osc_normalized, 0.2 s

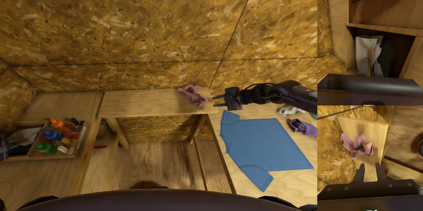R 569 -312 1112, 43 51 -74, -83 -9 -55, 30. L 370 689 1043, 64 7 -77, -76 -8 -64, 13. Base. Head 0 52. Camera 130 1 1636, 62 0 -79, 0 -100 0

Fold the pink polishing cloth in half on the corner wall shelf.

[0.000, 0.000, 0.000, 0.000, 0.000, 0.000, 0.46, -0.008, -0.004, 0.016, 0.000, 0.000, 0.000, 0.67, 0.000, 0.000, 0.000, 0.000, 0.000]
